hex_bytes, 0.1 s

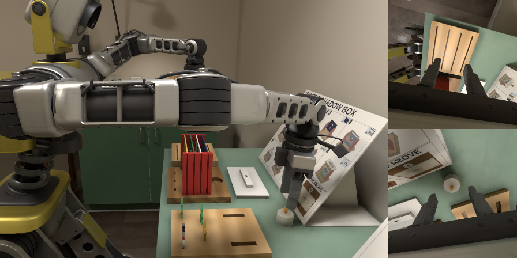R 229 336 596, -7 100 1, -10 0 -99, 60. L 5 219 1018, 0 100 1, 100 0 8, 45. Base. Camera 409, 1 29 96, 100 -2 0

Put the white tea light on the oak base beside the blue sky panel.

80680484D80080080074A80080080080080080097C800800800
